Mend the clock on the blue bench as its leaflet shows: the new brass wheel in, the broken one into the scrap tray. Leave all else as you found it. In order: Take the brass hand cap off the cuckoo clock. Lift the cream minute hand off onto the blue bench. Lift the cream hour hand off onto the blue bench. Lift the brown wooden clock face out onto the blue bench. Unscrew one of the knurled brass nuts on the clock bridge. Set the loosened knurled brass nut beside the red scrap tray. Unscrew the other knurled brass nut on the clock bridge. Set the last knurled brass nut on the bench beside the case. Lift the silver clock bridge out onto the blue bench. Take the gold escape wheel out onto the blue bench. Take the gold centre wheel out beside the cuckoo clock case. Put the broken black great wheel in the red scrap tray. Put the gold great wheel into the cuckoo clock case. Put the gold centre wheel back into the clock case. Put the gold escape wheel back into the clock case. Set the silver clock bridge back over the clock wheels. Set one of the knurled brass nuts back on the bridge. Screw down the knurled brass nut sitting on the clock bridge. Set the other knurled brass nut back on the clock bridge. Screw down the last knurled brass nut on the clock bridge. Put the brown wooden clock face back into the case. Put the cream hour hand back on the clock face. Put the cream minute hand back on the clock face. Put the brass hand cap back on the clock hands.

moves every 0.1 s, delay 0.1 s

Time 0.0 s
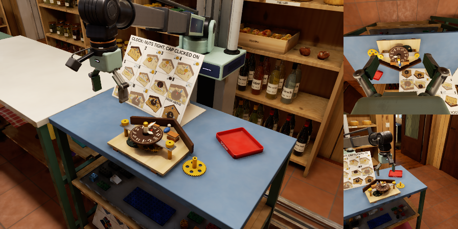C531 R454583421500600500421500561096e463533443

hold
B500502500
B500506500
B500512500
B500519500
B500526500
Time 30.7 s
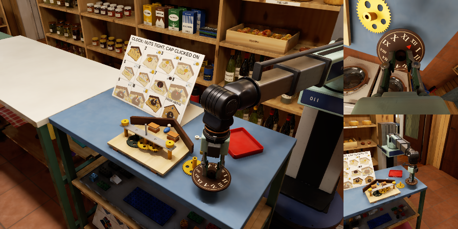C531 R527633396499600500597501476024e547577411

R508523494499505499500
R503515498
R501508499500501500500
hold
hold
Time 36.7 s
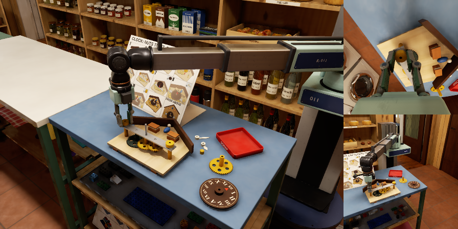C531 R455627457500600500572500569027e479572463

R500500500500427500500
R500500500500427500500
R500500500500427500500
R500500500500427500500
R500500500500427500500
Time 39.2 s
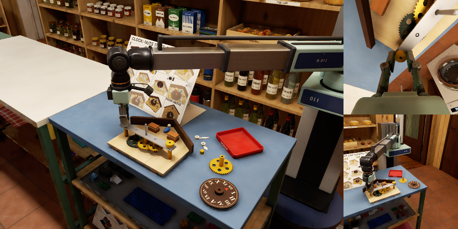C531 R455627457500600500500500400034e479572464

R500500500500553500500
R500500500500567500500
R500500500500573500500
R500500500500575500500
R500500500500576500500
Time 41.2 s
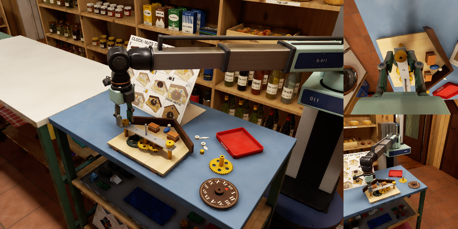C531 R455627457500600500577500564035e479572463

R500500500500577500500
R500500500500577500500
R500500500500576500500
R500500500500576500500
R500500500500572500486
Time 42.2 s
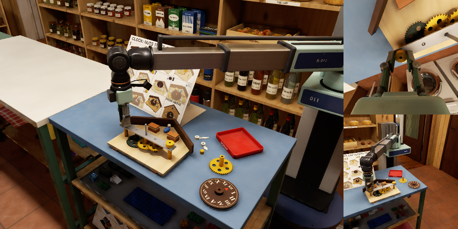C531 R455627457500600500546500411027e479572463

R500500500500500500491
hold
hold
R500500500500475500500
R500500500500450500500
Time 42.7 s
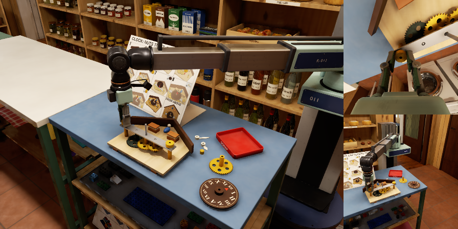C531 R455627457500600500546500411027e479572463

R500500500500432500500
R500500500500426500500
R500500500500424500500
R500500500500423500500
R500500500500422500500
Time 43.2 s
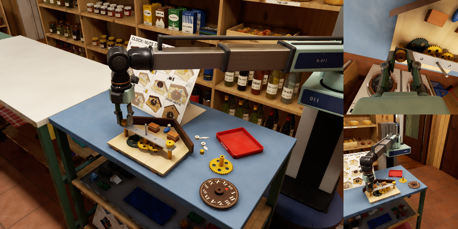C531 R455627457500600500599500489027e479572463

R500500500500422500500
R499500500500422500500
R499500500500423500500
R499500500500423500500
R499500500500423500500
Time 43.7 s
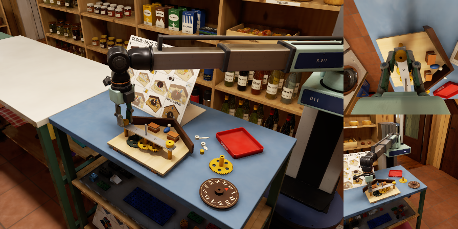C531 R455627457500600500562500579027e479572463

R499500500500422500500
R499500500500422500500
R499500500500422500500
R499500500500423500500
R499500500500423500500
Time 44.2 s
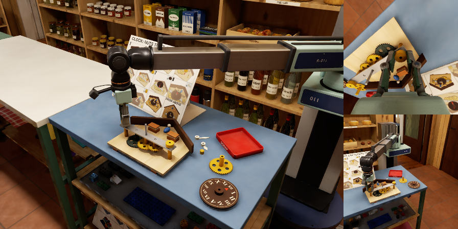C531 R455627457500600500446500584027e479572463

R499500500500423500500
R499500500500422500500
R499500500500422500500
R499500500500422500500
R500500500500423500500
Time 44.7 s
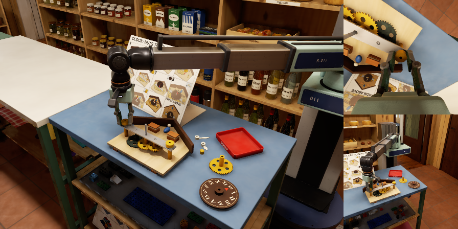C531 R455627457500600500401500488027e479572463

R500500500500423500500
R500500500500423500500
R500500500500422500500
R500500500500426500500
R500500500500447500500
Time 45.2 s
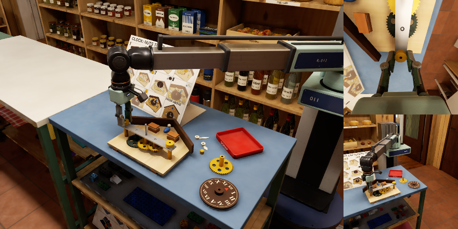C531 R455627457500600500457500410027e479572463

hold
hold
R500500500500497500500
hold
hold
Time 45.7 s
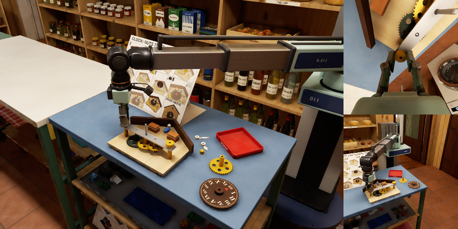C531 R455627457500600500502500400027e479572463

hold
R500500500500504500510
R500500500500512500508
R500500500500532500500
R500500500500553500500
R500500500500568500500
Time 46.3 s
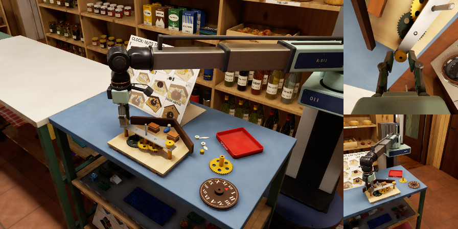C531 R455627457500600500481500402035e479572463

R500500500500574500500
R500500500500576500500
R500500500500576500500
R500500500500576500500
R500500500500576500500
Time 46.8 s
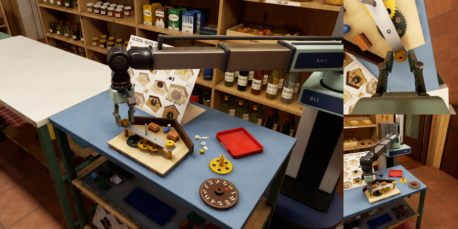C531 R455627457500600500405500469035e479572463

R500500500500576500500
R500500500500576500500
R500500500500576500500
R500500500500576500500
R500500500499577500500
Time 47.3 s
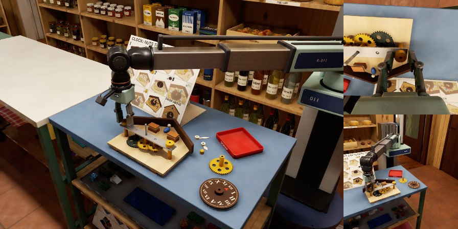C531 R455627457500600500430500571035e479572463

R500500500499577500500
R500500500500576500500
R500500500500576500500
R500500500500576500500
R500500500500576500500
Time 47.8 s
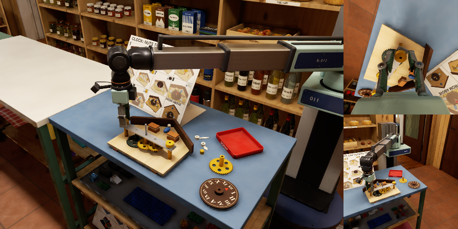C531 R455627457500600500521500598035e479572463

R500500500500576500500
R500500500500576500500
R500500500499577500500
R500500500499577500500
R500500500500577500500
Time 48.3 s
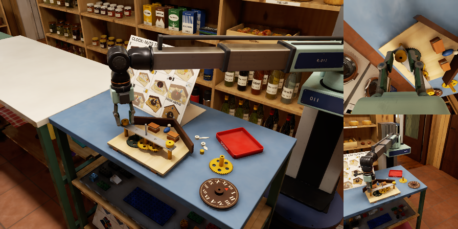C531 R455627457500600500599500514035e479572464

R500500500500576500500
R500500500500576500500
R500500500500572500486
R500500500500552500500
R500500500500528500500
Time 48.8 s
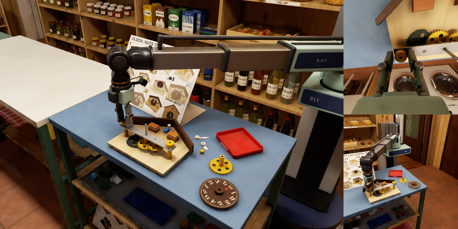C531 R455627457500600500559500419031e479572463

hold
hold
hold
R500500500500500500490
hold
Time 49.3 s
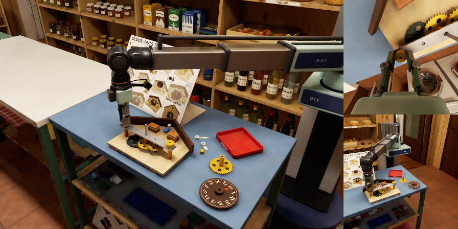C531 R455627457500600500546500411027e479572463

hold
R500500500500475500500
R500500500500450500500
R500500500500432500500
R500500500500426500500
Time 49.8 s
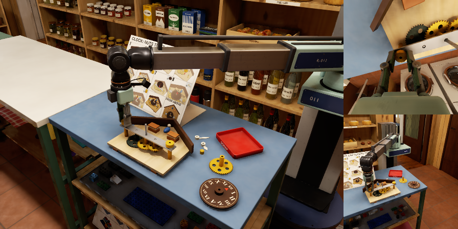C531 R455627457500600500572500431027e479572463

R500500500500424500500
R500500500500423500500
R500500500500422500500
R500500500500422500500
R500500500500422500500
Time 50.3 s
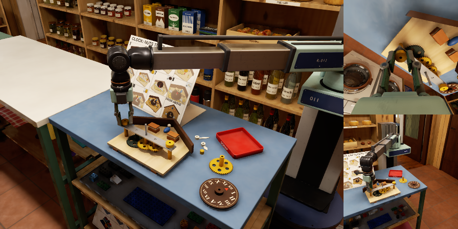C531 R455627457500600500597500523027e479572463

R500500500500423500500
R500500500500423500500
R499500500500423500500
R499500500500422500500
R499500500500422500500
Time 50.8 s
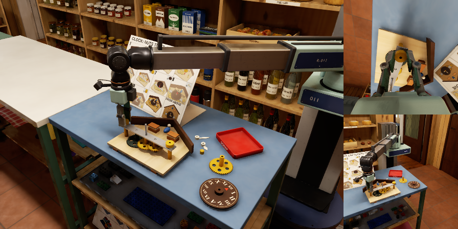C531 R455627457500600500511500599027e479572463

R500500500500422500500
R500500500500423500500
R500500500500423500500
R500500500500423500500
R499500500500422500500
